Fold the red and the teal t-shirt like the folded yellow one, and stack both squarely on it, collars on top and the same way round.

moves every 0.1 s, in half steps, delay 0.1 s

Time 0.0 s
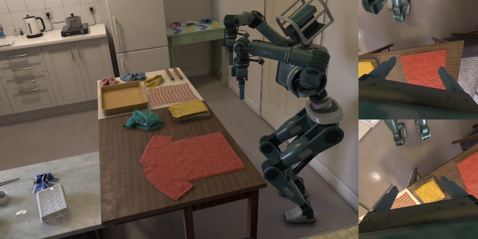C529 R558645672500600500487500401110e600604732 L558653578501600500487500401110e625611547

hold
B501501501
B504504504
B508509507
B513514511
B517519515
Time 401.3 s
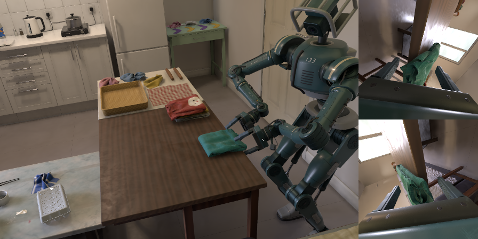C529 R546720599418542461541591511089e568669685 L554719570409542495459409490085e614668503

R502486499 L502490501
R502488499500500500491 L502490501500500500491
R502490501 L502490501
R501490502500500500491 L500490500500500500492
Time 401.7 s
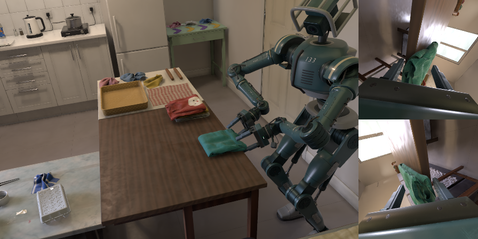C529 R547717599418542462541591511068e567668685 L555717570409542495459409490067e614667503

R500490500 L500490500
R499492498500500500493 L500490500501500502492
R498492499 L498492499
R496492499500500500492 L493492498500500500493
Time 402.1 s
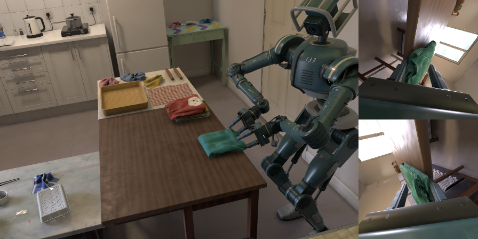C529 R547715599418542461541591511053e567667686 L555715570409541495459409490052e614666502

R492492500 L491492498
R491494498 L491494498
hold
R498500499
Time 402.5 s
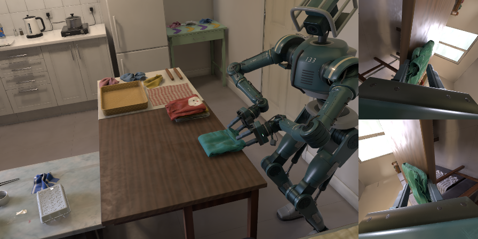C529 R546714598418542462541591511045e566666686 L553714570409541496459409490045e614665502

hold
hold
R502504499498500501493 L502504499500498500492
R502510501498500501485 L502510499500498500485
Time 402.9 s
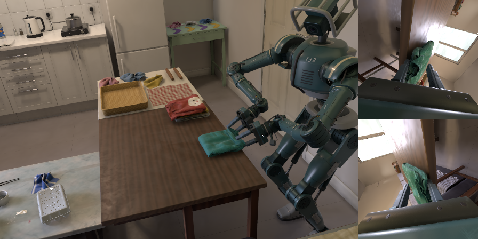C529 R545714598418541461541591510044e566666686 L553714569409541495459409489044e614665502

R504512501 L502512501
R504512501500500500488 L504510501500500500488
R504510499 L504508501
R502508499500500500490 L502508501500500500490
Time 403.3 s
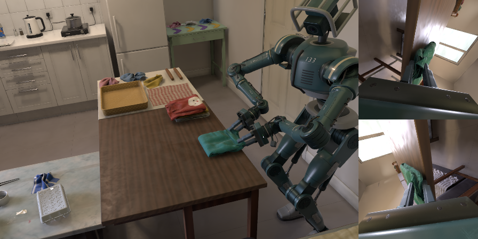C529 R546716598418541461541591510022e567668686 L554716569409541494459409489022e614667503

R502506499500500500490 L502508501500500500490
R501506502500500500493 L502506499500500500493
R500504500500500500495 L500504500
R500502500 L500502500
